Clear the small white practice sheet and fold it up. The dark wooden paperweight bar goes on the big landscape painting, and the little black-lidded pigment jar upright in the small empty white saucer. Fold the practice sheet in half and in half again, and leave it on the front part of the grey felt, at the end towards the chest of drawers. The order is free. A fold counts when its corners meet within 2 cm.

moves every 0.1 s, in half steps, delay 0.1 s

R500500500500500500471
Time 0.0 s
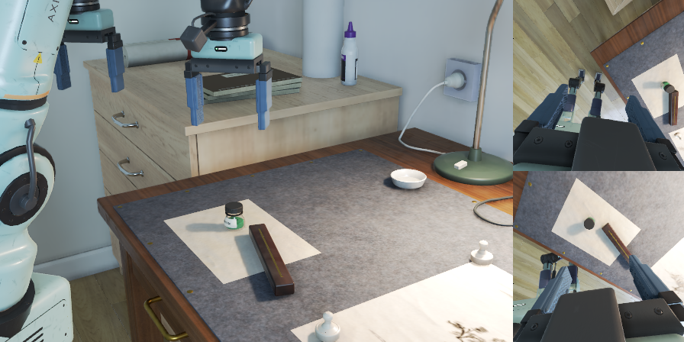C522 R484566464500600500596500472094e454482400 L422560504500600500596500472094e360491463

R502508496500496500500
R509522489500492500500
R518546475500482500500
R529570460500470500500
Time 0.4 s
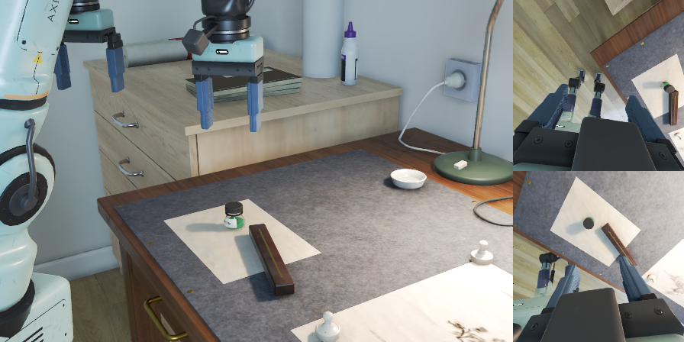C522 R485569463500600500597500475065e455482400 L422560504500600500596500472094e360491463

R536594447500460500500
R545610437500454500500
R545616435500452500500
R545614435500452500500
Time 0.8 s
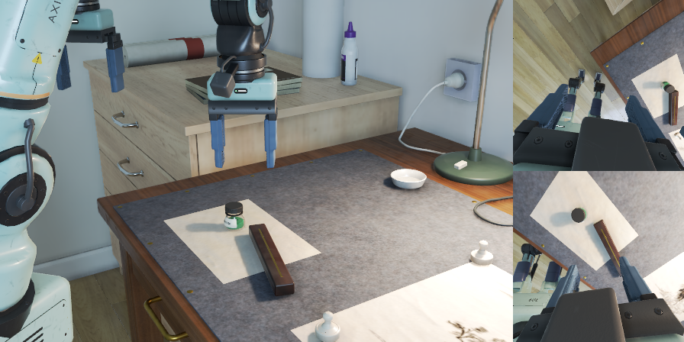C522 R491584454500600500600500497065e457483402 L422560504500600500596500472094e360491463

R539598443500458500500
R532576454500466500500
R520550469500478500500
R511528483
